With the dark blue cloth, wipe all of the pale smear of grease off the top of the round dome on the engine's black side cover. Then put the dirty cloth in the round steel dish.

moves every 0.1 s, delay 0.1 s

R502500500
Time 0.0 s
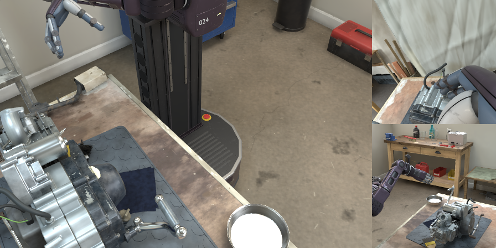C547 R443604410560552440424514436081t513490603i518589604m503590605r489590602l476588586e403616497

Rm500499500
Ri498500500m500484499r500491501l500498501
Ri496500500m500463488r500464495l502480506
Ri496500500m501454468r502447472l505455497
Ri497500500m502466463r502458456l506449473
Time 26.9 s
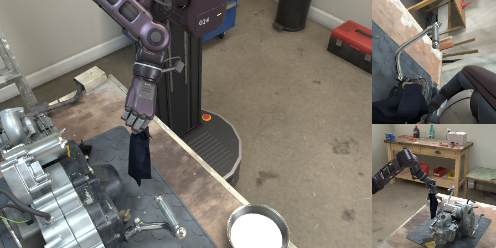C547 R469647385455589492516499401000t513532604i515544605m505537557r492535551l482534546e437570443

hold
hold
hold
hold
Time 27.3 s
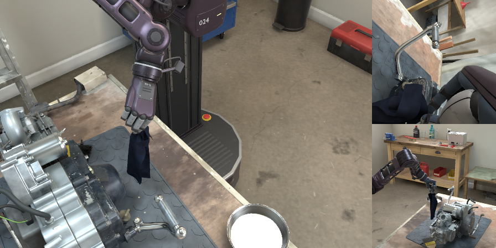C547 R469647385455589492516499401000t513532604i515544605m505537557r492535551l482534546e437570443

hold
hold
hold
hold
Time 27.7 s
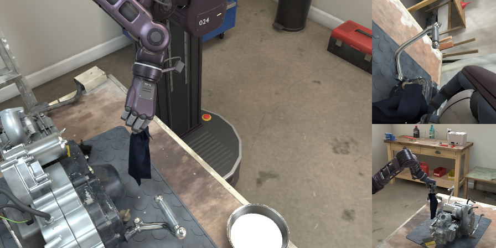C547 R469647385455589492516499401000t513532604i515544605m505537557r492535551l482534546e437570443

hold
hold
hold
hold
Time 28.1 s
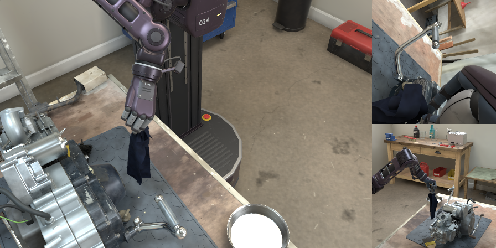C547 R469647385455589492516499401000t513532604i515544605m505537557r492535551l482534546e437570443

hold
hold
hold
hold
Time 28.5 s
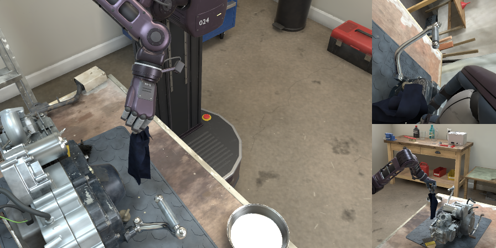C547 R469647385455589492516499401000t513532604i515544605m505537557r492535551l482534546e437570443

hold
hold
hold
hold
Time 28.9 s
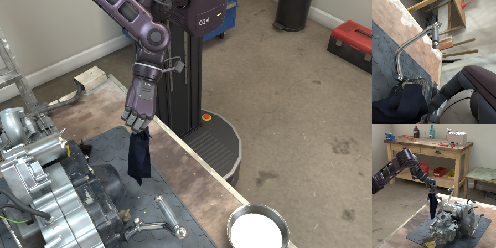C547 R469647385455589492516499401000t513532604i515544605m505537557r492535551l482534546e437570443

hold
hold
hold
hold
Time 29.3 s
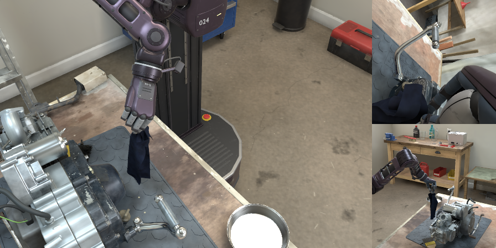C547 R469647385455589492516499401000t513532604i515544605m505537557r492535551l482534546e437570443

R489504499
R476510497
R463515495
R456518494
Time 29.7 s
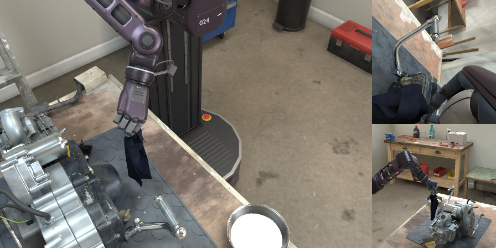C547 R459651383456589492516499401000t513532604i515544605m505537557r492535551l482534546e432573445

R456519492500499501500
R460518491
R466517488t500504499i500497499
R471516486t500505499i500496499m500500499l500500499
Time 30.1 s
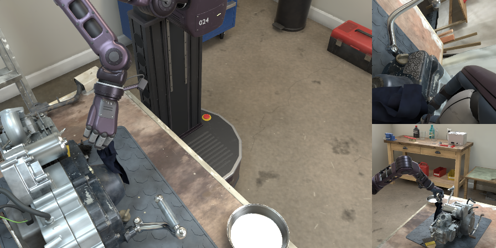C547 R445658380455589492517499401000t513532604i514544605m505537557r492535551l482534546e426577448

R481516488i500495498r500500499
R491515493t501506498
R500512496t501505499i501496499m500500499l500500499
R505510498t501503499i501497499
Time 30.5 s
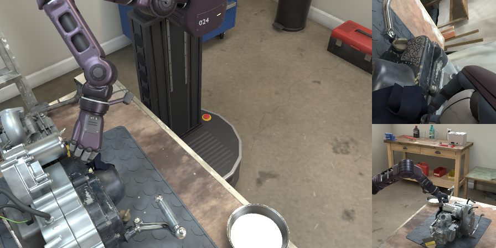C547 R440664376455589492517499401000t513532604i514544605m505537556r492535550l482534545e424582446

R507506497m500500501l500500501
R506503496t500504499r500500501
R505500494
R506500495
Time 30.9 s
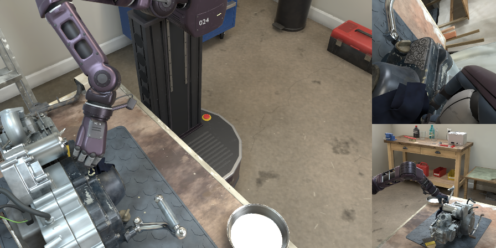C547 R441666374455589492517499401000t513533604i514544605m505537557r492535551l482534546e424585443

R506500495i500496499
R506499495
R506500495
R507500496
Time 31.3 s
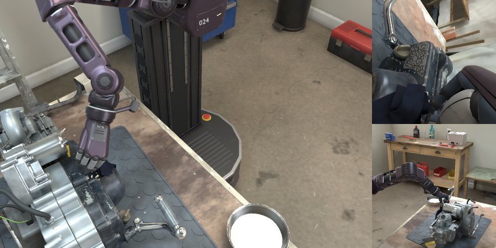C547 R443666372455589492517499401000t512532604i514544605m505537557r492535551l482534546e424586441

R508502496
R508502497
R508503497
R507504497
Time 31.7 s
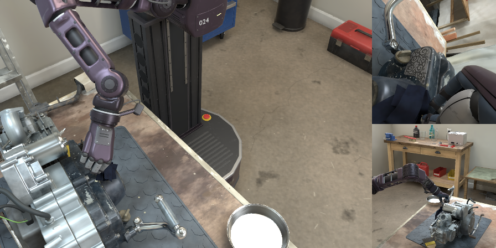C547 R446667371455589492517499401000t512532604i514544605m505537557r492535551l482534546e425588439

R507504497
R506504497
R506505496
R506504494
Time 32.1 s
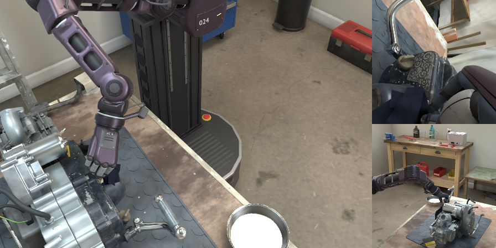C547 R449669369455589492517499401000t512532604i514544605m505537557r492535551l482534546e425591437

R506502494
R505503493
R505503493
R505503494
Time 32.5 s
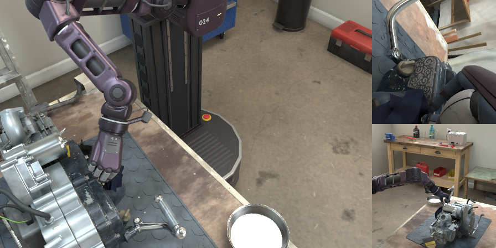C547 R450669367455589492517499401000t512532604i514544605m505537557r492535551l482534546e425595435

R507502496
R509499498
R509492501
R509483503
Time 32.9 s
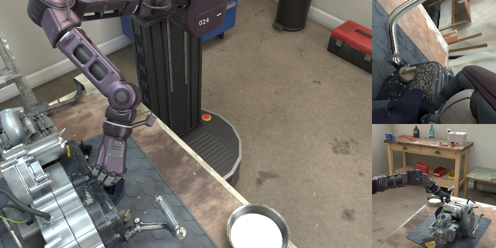C547 R453669365455589492517500401000t512532604i514544605m505537557r492535551l482534546e426597433

R511476507
R514474510
R520472514
R524472516
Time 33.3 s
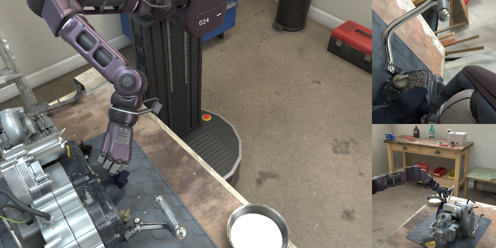C547 R458659369455589492517499401000t512532604i514544605m505537557r492535551l482534546e427590435

R523475515
R518480512
R511488507
hold
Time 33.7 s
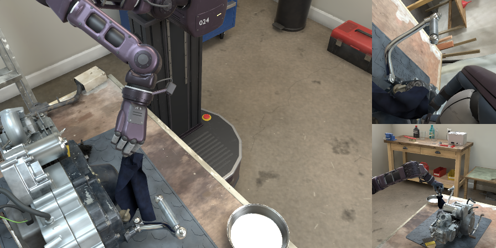C547 R465651374455589492517499401000t512532604i514544605m505537557r492535551l482534546e430585436

hold
hold
hold
hold
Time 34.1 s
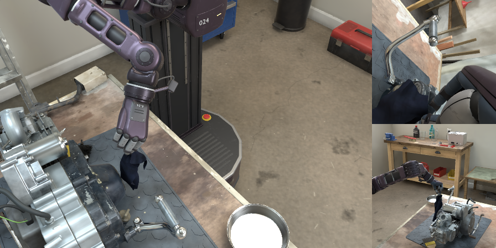C547 R466651374455589492517499401000t512532604i514544605m505537557r492535551l482534546e430585436

hold
hold
hold
hold
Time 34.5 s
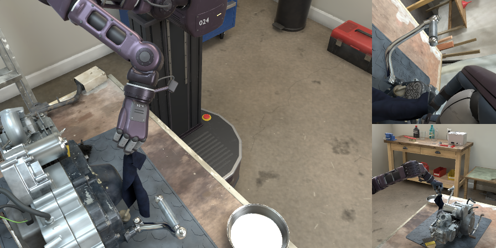C547 R466651374455589492517499401000t512532604i514544605m505537557r492535551l482534546e430585436

hold
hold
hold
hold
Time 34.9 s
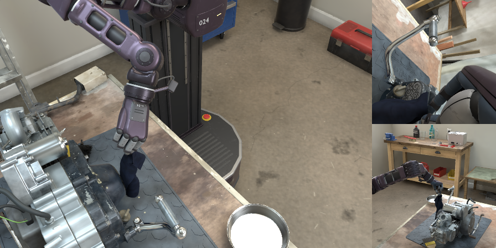C547 R466651374455589492517499401000t512532604i514544605m505537557r492535551l482534546e430585436

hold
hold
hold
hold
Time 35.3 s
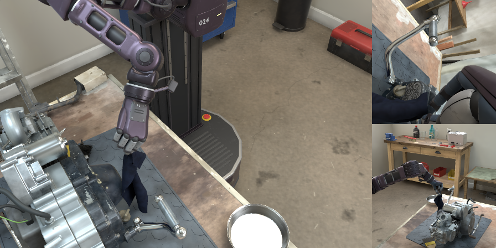C547 R466651374455589492517499401000t512532604i514544605m505537557r492535551l482534546e430585436

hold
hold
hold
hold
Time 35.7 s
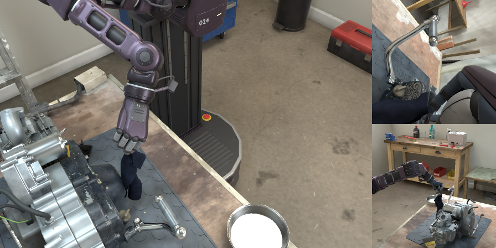C547 R466651374455589492517499401000t512532604i514544605m505537557r492535551l482534546e430585436

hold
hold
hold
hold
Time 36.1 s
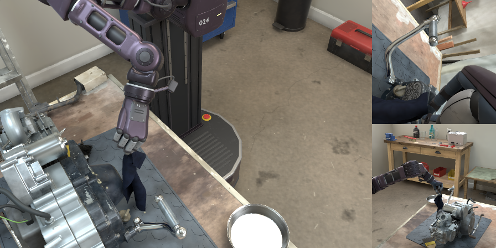C547 R466651374455589492517499401000t512532604i514544605m505537557r492535551l482534546e430585436

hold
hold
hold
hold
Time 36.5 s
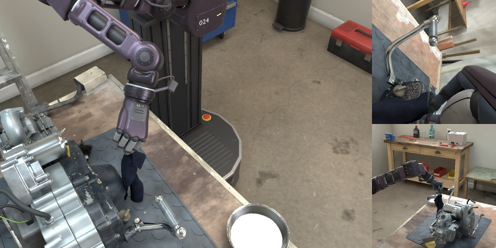C547 R466651374455589492517499401000t512532604i514544605m505537557r492535551l482534546e430585436

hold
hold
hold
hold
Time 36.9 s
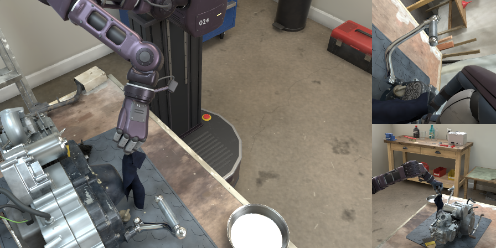C547 R466651374455589492517499401000t512532604i514544605m505537557r492535551l482534546e430585436

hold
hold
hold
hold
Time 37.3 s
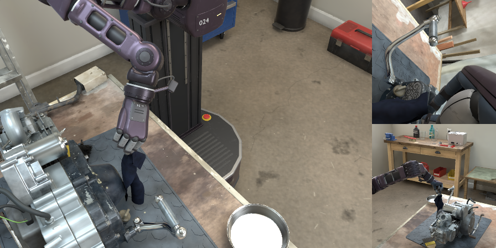C547 R466651374455589492517499401000t512532604i514544605m505537557r492535551l482534546e430585436

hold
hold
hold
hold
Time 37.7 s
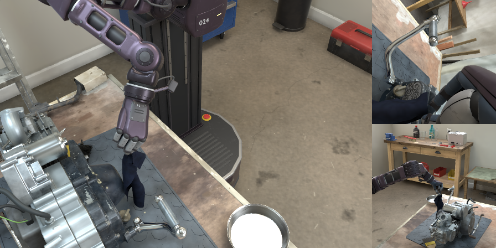C547 R466651374455589492517499401000t512532604i514544605m505537557r492535551l482534546e430585436

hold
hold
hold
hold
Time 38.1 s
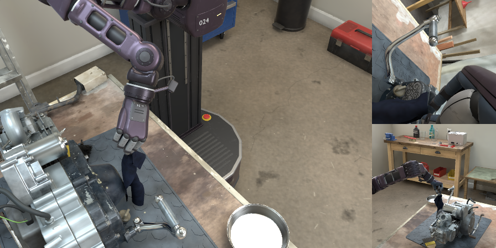C547 R466651374455589492517499401000t512532604i514544605m505537557r492535551l482534546e430585436

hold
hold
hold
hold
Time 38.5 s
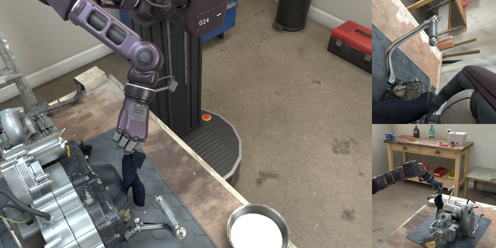C547 R466651374455589492517499401000t512532604i514544605m505537557r492535551l482534546e430585436

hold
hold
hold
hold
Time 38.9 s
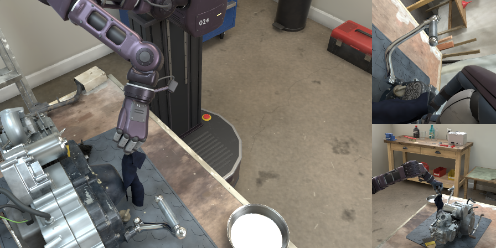C547 R466651374455589492517499401000t512532604i514544605m505537557r492535551l482534546e430585436

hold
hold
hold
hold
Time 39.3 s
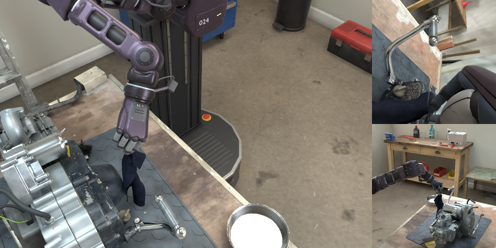C547 R466651374455589492517499401000t512532604i514544605m505537557r492535551l482534546e430585436

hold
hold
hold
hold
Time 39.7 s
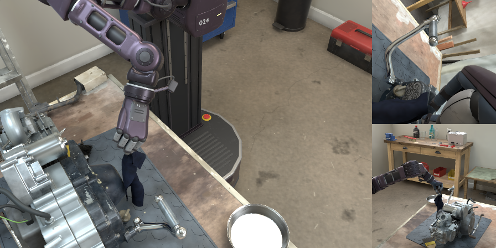C547 R466651374455589492517499401000t512532604i514544605m505537557r492535551l482534546e430585436

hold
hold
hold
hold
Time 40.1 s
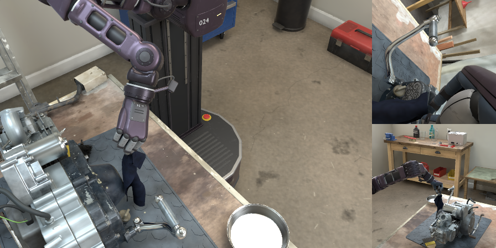C547 R466651374455589492517499401000t512532604i514544605m505537557r492535551l482534546e430585436

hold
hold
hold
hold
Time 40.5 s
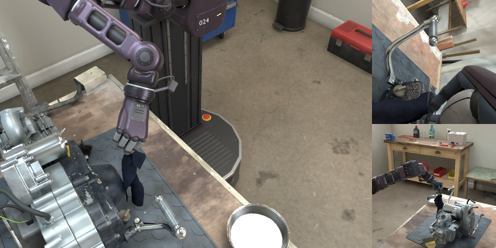C547 R466651374455589492517499401000t512532604i514544605m505537557r492535551l482534546e430585436

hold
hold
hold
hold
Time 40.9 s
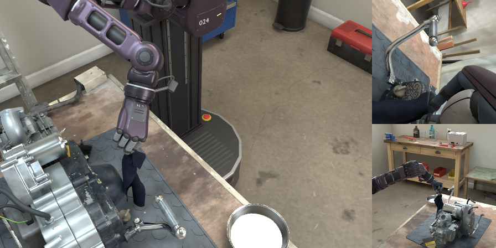C547 R466651374455589492517499401000t512532604i514544605m505537557r492535551l482534546e430585436

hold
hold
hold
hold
